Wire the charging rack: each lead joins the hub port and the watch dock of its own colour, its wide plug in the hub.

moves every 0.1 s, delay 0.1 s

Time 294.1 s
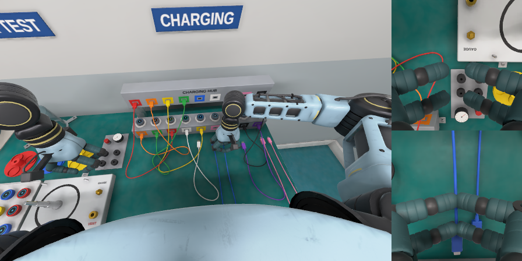C558 R528622307502597476400499491000t519495609i519505609m481505609r481494609e599555296 L418593279502598480400500491014t519515609i519485609m481485609r481515609e370545230 E494557

Rt500506496i500491493m500491493r500509493
Rt500506496
Rt500506495i500490492m500490492r500510492
R505499501t500507495r500511492
R514499506t500507494i500489491m500489491r500511491e507495495
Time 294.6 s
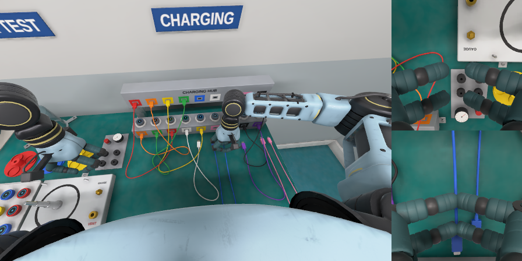C558 R529622307502597475400500491000t519495608i519505609m481505609r481494609e599555296 L418593279502598480400500491014t519515609i519485609m481485609r481515609e370545230 E494557

R523500512499500501500i500488490r500512490e514493490
R531502518499500502500t500508494m500488490
R530505521t500508494i500487489m500487489r500513489
R522509520500500502500
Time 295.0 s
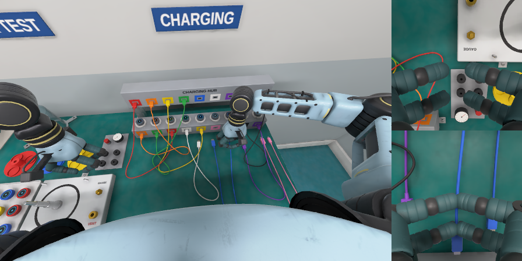C558 R537622312500597474400498491000t519495608i519505609m481505609r481494609e604553292 L418593279502598480400500491014t519515609i519485609m481485609r481515609e370545230 E494557

R512509516t500509493i500487488m500486488r500514488
Ri500486488
Rt500509492i500486487m500486487r500515487
R501500500i500485487m500485486r500515486
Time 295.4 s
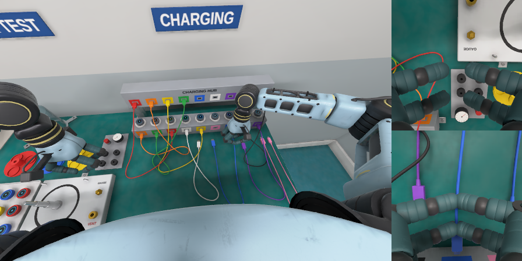C558 R540625317499597474400497491000t519495608i519505608m481505609r481494609e604554291 L418593279502598480400500491014t519515609i519485609m481485609r481515609e370545230 E494557

Rt500510492i500485486
Rt500510492i500484486m500484485r500516485
Rt500510491i500484485m500484484r500516484
R500499500t500511491m500483484r500517484
R499499505500501501500i500483484m500483483r500517483
R499499511501501502500t500511490i500483483r500518482
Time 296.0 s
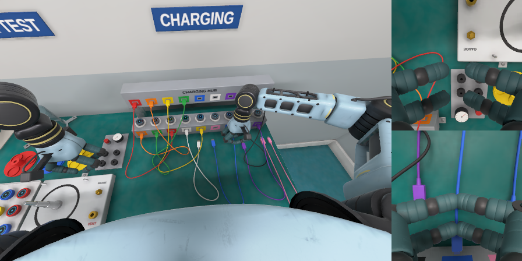C558 R540625317499597474400496491000t519495608i519505608m481505609r481494609e604554291 L418593279502598480400500491014t519515609i519485609m481485609r481515609e370545230 E494557

R499500512i500482483m500482482
R500500510t500512489i500482482m500482481r500518481
R499499507500500501500r500519480
R499499506i500481481m500481480
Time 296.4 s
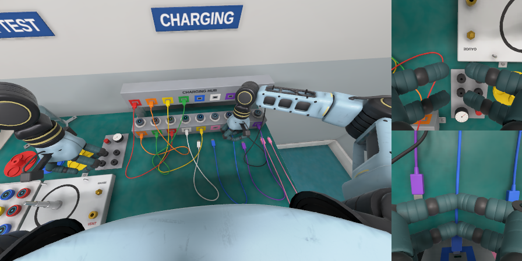C558 R540625321497597475400495492000t519496608i519505608m481505609r481494609e603554292 L418593279502598480400500491014t519515609i519485609m481485609r481515609e370545230 E494557

R499499507
R500500510
R500500514
R499500515
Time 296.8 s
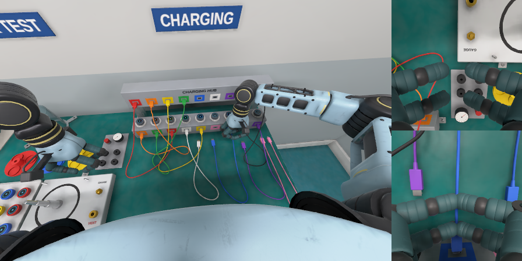C557 R540625324497597474401494491000t519495608i519505608m481505609r481494609e602555295 L418592280502598480400500491014t519515609i519485609m481485609r481515609e370545231 E494557

R499499514
R500500511
R500500506m500481479r500520479
R501500502
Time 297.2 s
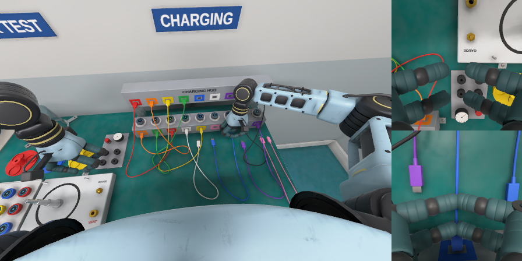C557 R539625325497597475401494491000t519495608i519505608m481505609r481494609e601555296 L418592280502598480400500491014t519515609i519485609m481485609r481515609e370545232 E494557

R501500500
R501500499
R501500499
R500500499500500500500
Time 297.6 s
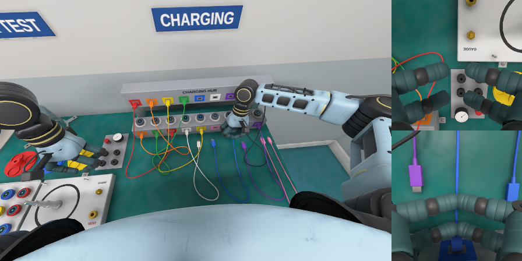C558 R540625323497597475401494492000t519495608i519505608m481505609r481494609e602555293 L418593280502598480400500491014t519515609i519485609m481485609r481515609e370545231 E494557

R500500501
R500500502
hold
hold
hold
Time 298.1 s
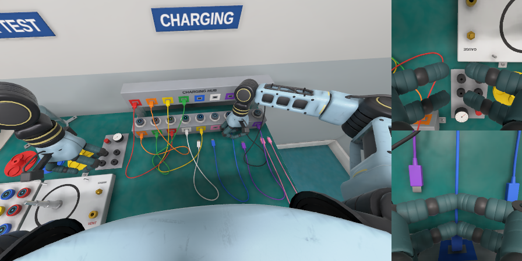C558 R540625324497597475401494491000t519495608i519505608m481505609r481494609e602555294 L418593280502598480400500491014t519515609i519485609m481485609r481515609e370545231 E494557

Rr500519479
R500500502t500507493i500487487m500486486r500514486
Rt500498498i500499496m500499495r500502495
Rt500490501i500509500m500509499r500492499
Ri500510501m500511500r500490500
Rt500493502m500511501r500490501
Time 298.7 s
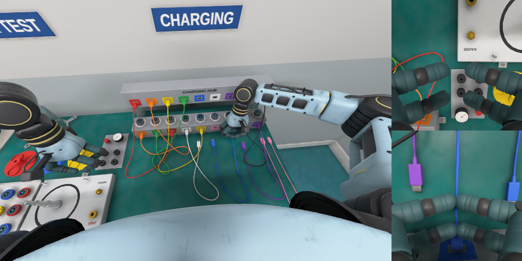C558 R540625324497597475401494492006t519488608i519510608m481511608r481490608e602555294 L418593280502598480400500491014t519515609i519485609m481485609r481515609e370545231 E494557

Rm500507501r500492501
Rm500502501r500497501
Rm500499500r500500501
Rr500502500
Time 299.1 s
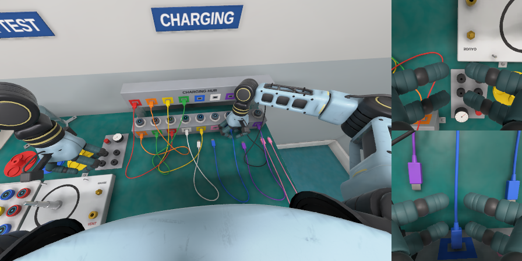C558 R540625324497597475401494492013t519485609i519515609m481516609r481483609e602555293 L418593279502598480400500491014t519515609i519485609m481485609r481515609e370545230 E494557

R501499498m500499500
hold
R501496497
R501488493
R503480486
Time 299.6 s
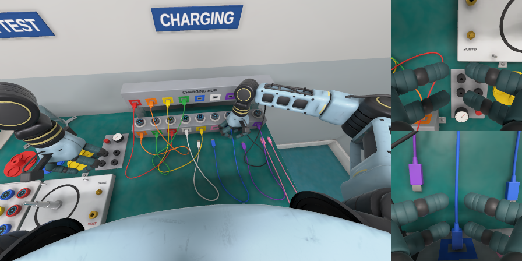C558 R540624323497597475401494492013t519485609i519515609m481515609r481485609e602554293 L418593279502598480400500491014t519515609i519485609m481485609r481515609e370545230 E494557

R509475475500501499500
R516475466500501498500
R525482457500502497500e527489470
R530492453500502497500e528492464
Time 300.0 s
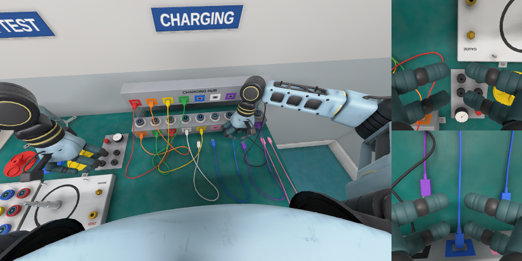C558 R543616315498597476400496493013t519485609i519515609m481515609r481485609e610551286 L418593279502598480400500491014t519515609i519485609m481485609r481515609e370545230 E494557

R531505455499502497500e526495463
R527515461499501497500
R519522473499501497500
R510524485
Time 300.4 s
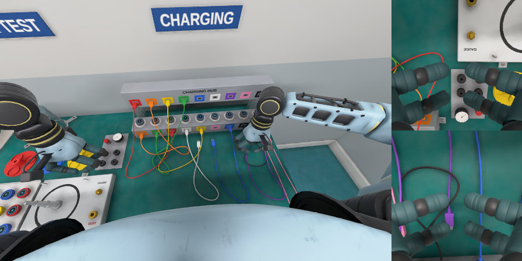C558 R553618301500597476400499495013t519485609i519515609m481515609r481485609e617550274 L418593280502598480400500491014t519515609i519485609m481485609r481515609e370545230 E494557

R504518494
hold
hold
hold
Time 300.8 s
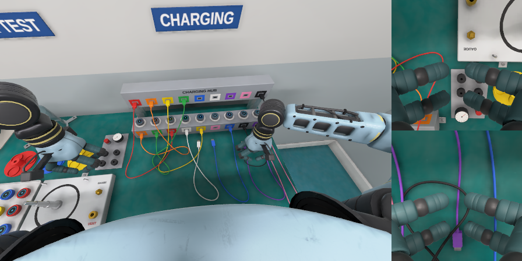C558 R555624298502597475400500495013t519485609i519515609m481515609r481485609e617551274 L418593280502598480400500491014t519515609i519485609m481485609r481515609e370545230 E494557

hold
R495503506t500505500i500496500m500495500r500505500
R490506512500499500500
R490510516t500501500i500499500m500499500r500501500
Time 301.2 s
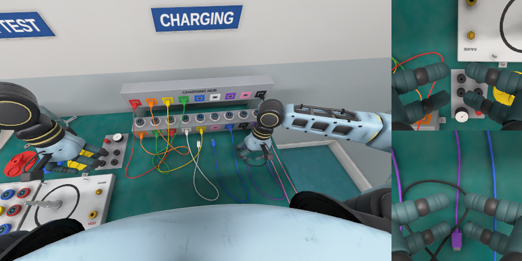C558 R553625300502597475400501495008t519488609i519512609m481512609r481488609e616552276 L418593280502598480400500491014t519515609i519485609m481485609r481515609e370545230 E494557

R494512514500499500500t500504497i500494496m500494496r500506496
R501514510500499501500t500501500i500499500m500499500r500501500
R506515505t500504497i500494496m500494496r500506496
R508515502t500506496i500491494m500490494r500510494
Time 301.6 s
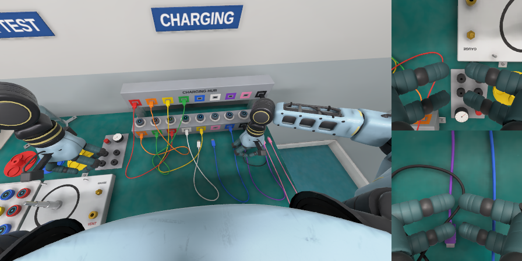C558 R553629304502597475400500494002t519491608i519509607m481509607r481491607e614554279 L418593279502598480400500491014t519515609i519485609m481485609r481515609e370545230 E494557

R508515500t500499502i500501502m500501502r500499502
R504511501t500497503
R502507502
R500504502r500497502
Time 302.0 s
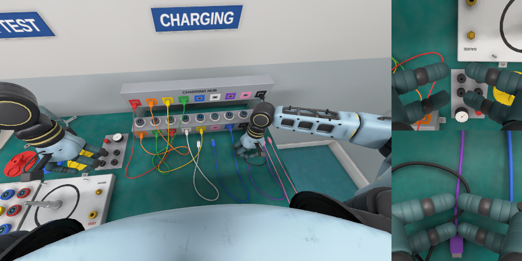C558 R554633305501597475400500494003t519490609i519509608m481509609r481491608e614555279 L418593280502598480400500491014t519515609i519485609m481485609r481515609e370545230 E494557

hold
Rr500498501
Rr500498501
hold
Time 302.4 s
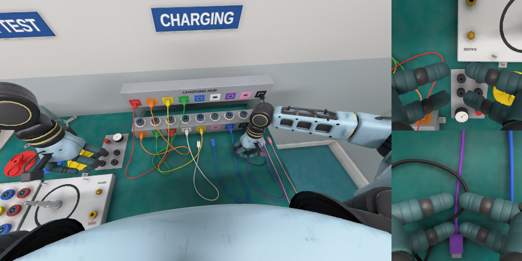C558 R554634305501597475400500494004t519490609i519510609m481510609r481490609e614555280 L418593280502598480400500491014t519515609i519485609m481485609r481515609e370545230 E494557

Rt500505500i500495500m500495500r500504501
hold
Rt500505500i500495500m500495500r500505500
Rt500505500i500495500m500500499r500500499
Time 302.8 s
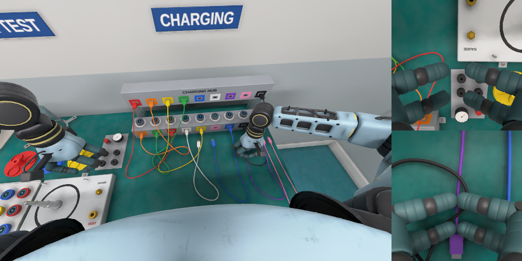C558 R554634305501597475400500494000t519494610i519507610m481507610r481492610e614555279 L418593280502598480400500491014t519515609i519485609m481485609r481515609e370545230 E494557

Rt500505499i500494499m500500499r500500499
Rt500506499
Rt500503497i500495496m500496498r500504498
R501499499t500504496i500494494m500494497r500506497
Ri500493494
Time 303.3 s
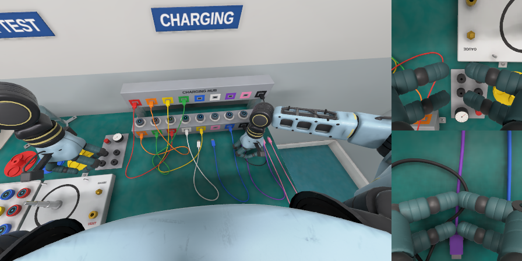C558 R554634305501597475400500494000t519495611i519507611m481507609r481492609e614555279 L418593280502598480400500491014t519515609i519485609m481485609r481515609e370545230 E494557

R500498499
hold
R500498499t500505496m500495497r500505497
R500497499i500492494
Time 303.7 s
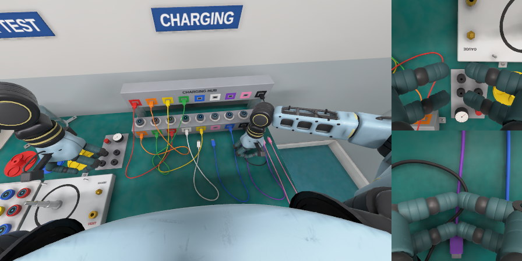C558 R554634305501597475400500494000t519495610i519506611m481505609r481494608e614555279 L418593280502598480400500491014t519515609i519485609m481485609r481515609e370545230 E494557

R497492499i500491494m500494496r500506496
R493487498t500506495i500491493m500493495
R490480496i500490493r500507495
R490476494i500490492m500492494r500508494
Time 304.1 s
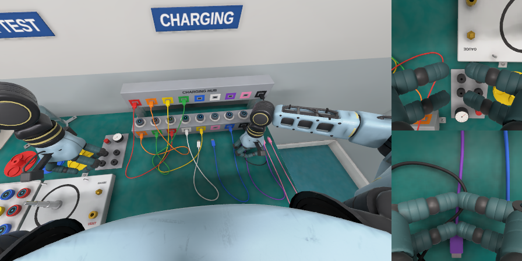C558 R553631305501597475400500494000t519495610i519506610m481505609r481494609e614554280 L418593279502598480400500491014t519515609i519485609m481485609r481515609e370545230 E494557

R493475492t500507495i500489492
R497478491i500489491m500491493r500509493
R500486493t500507494i500488491
R500493496t500508494i500488490m500490492r500510492
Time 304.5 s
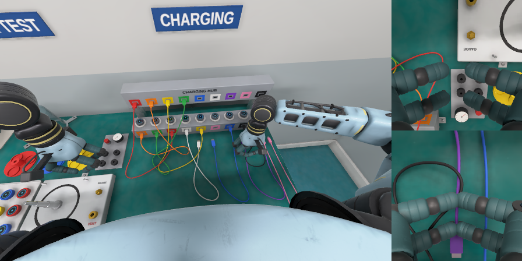C558 R550622303501597475400500494000t519496610i519506610m481505609r481494609e615552279 L418593279502598480400500491014t519515609i519485609m481485609r481515609e370545230 E494557

Ri500487490
Rt500508493i500487489m500489491r500511491
Rt500509493i500486489r500512491
Ri500486488m500488490r500512490
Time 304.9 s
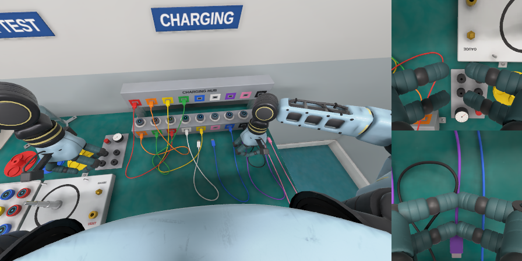C558 R550622302501597475400500494000t519496609i519506610m481505609r481494609e615552279 L418593279502598480400500491014t519515609i519485609m481485609r481515609e370545230 E494557

Rt500509492i500485487m500487489
Rr500513489
Rt500510492i500484486m500486488r500514488
Rt500510492
Rt500510491i500483485m500485487r500515487
Rt500511491i500483484m500485486
Rr500515486
Rt500511490i500482483m500484485r500516485
Rt500512490m500484484
Ri500481482m500483484r500517484
Rt500512489i500481481m500483483r500517483
Rm500482483r500518483
Ri500480480m500482482r500518482
Rt500513488i500480479m500482481r500518481
Rm500481480r500519481
Ri500479478r500519480
Rt500514487m500481479
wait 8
R497492508
R493483519
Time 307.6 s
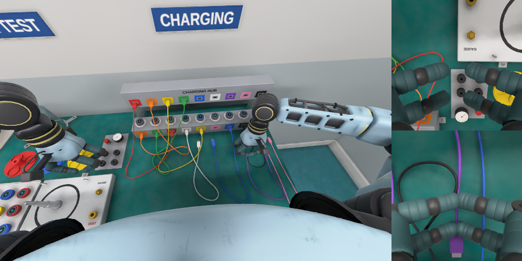C558 R550621303501597475400500494000t519496609i519505610m481505609r481494609e614552279 L418593280502598480400500491014t519515609i519485609m481485609r481515609e370545230 E494557

R488473531500499499500e485491523
R484466539e479487529
R482462544500498499500e475488531
R482461546e473488530
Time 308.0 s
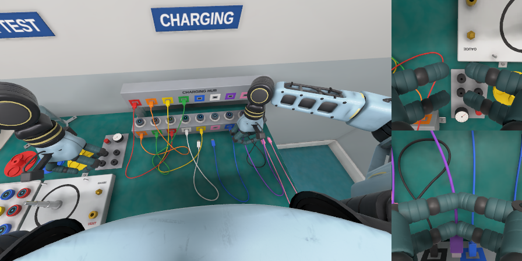C558 R546611315503597475400501492000t519496609i519505610m481505609r481494609e608549288 L418593279502598480400500491014t519515609i519485609m481485609r481515609e370545230 E494557

R482462546
R483465545500499500500
R487475540
R491486532501499500500
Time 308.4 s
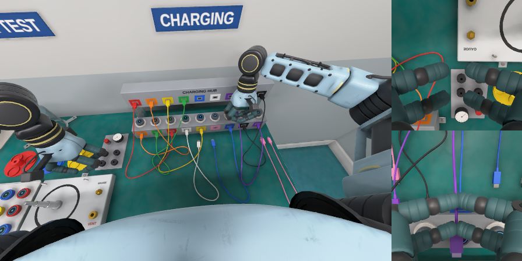C558 R540598331503596474400501491000t519496609i519505610m481505609r481494609e598545298 L418593279502598480400500491014t519515609i519485609m481485609r481515609e370545230 E494557

R495495520
hold
hold
hold
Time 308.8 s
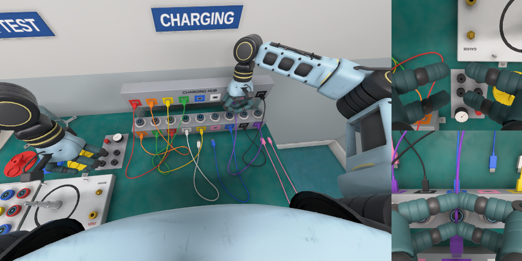C558 R538597337503597474400501491000t519496609i519505610m481505609r481494609e594545300 L418593279502598480400500491014t519515609i519485609m481485609r481515609e370545230 E494557

hold
hold
hold
hold
hold
R501499499
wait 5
R500500505501500500500
R499500511
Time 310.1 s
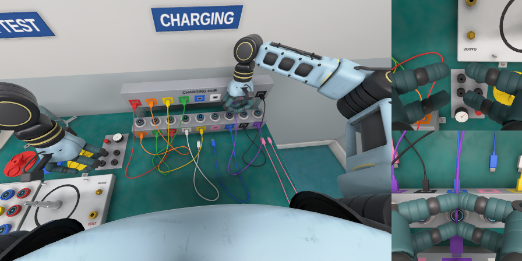C558 R539597337503597475400501491000t519496609i519505610m481505609r481494609e594545300 L418593279502598480400500491014t519515609i519485609m481485609r481515609e370545230 E494557

R499499512
R499499510501500500500
R500499507
R500499506
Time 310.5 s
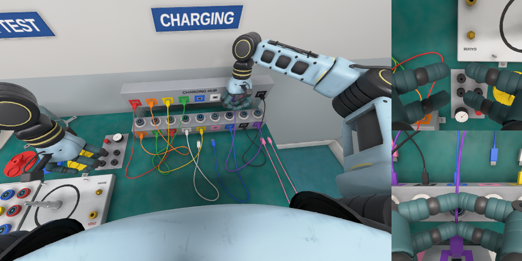C558 R538597341504597475400501491000t519496609i519505610m481505609r481494609e592545301 L418593279502598480400500491014t519515609i519485609m481485609r481515609e370545230 E494557

R500500508
R499500510
R499500513
R499500515
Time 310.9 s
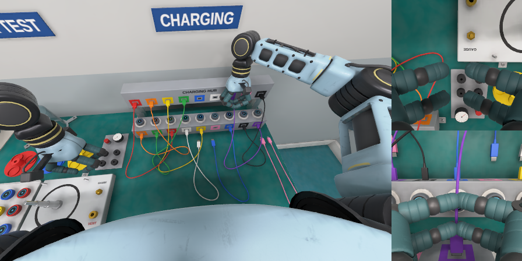C558 R538597344504597476400501490000t519496609i519505610m481505609r481494609e589545303 L418593280502598480400500491014t519515609i519485609m481485609r481515609e370545231 E494557

R499500512
R500500510
R500500506r500520479
R501500501
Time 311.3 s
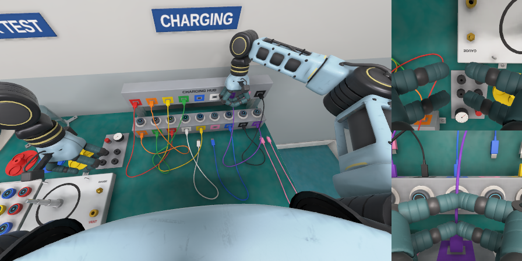C557 R538597346504597476400501490000t519496609i519505610m481505609r481494609e588545305 L418592280502598481400500491014t519515609i519485609m481485609r481515609e370545232 E494557

R501500499e504497498
R501500498e503496498
hold
hold
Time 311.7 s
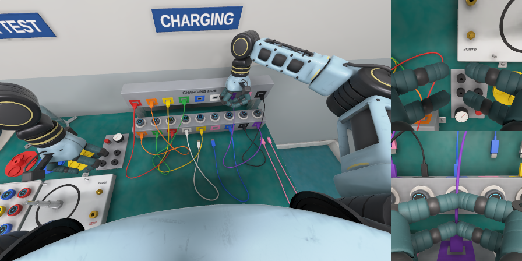C558 R538598344503597476400501491000t519496609i519505610m481505609r481494609e590545303 L418593280502598480400500491014t519515609i519485609m481485609r481515609e370545230 E494557

R500500500
R500500502
hold
hold
